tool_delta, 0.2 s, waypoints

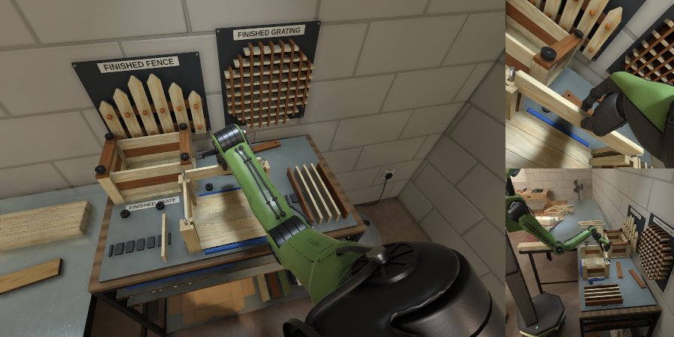R -95 590 568, 2 100 1, -24 -1 97, 3, tips 17 37 124, 28 55 125, 2 55 124, -10 43 56. Base. Head -35 47. Camera 1633, 0 73 68, 100 0 0

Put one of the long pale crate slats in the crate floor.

R501499502500500500497t503533483i492483492m502486492r500500500 B500500500
